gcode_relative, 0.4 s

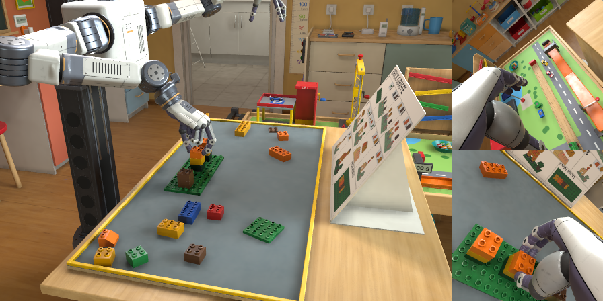R 469 -375 73, 2 -1 -100, 100 -2 2, 25, tips 14 26 124, 24 66 125, 7 67 124, -10 43 56, -22 42 51. L 535 303 337, 0 0 -100, -100 0 0, 96, tips 15 12 123, 21 -106 124, 4 -106 125, -13 -107 122, -28 -104 102. Camera 807 -1339 517, -24 88 -40, 97 25 -1

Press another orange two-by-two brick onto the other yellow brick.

T1 G91 G1 X2.9 Y0.6 Z13.2 A0.0 B0.0 C0.0 S12.8
T1 M100 (thumb) -3.7 -31.8 11.7
T1 M100 (index) 2.0 17.1 5.0
T1 M100 (middle) 1.0 16.5 5.6
T2 G91 G1 X0.0 Y0.1 Z0.0
